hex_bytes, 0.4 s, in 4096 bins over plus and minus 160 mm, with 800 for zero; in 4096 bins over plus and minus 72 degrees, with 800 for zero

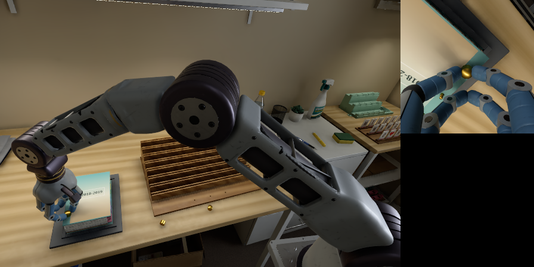R -333 585 395, -10 99 6, -48 0 -88, 10, tips 18 -13 146, 18 13 146, -18 6 146, -18 -5 146. Base. Camera 1458, 6 58 81, 100 -10 0

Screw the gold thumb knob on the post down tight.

84475E7F88A6801D69FFF800800800800800800800800800800800800800800800
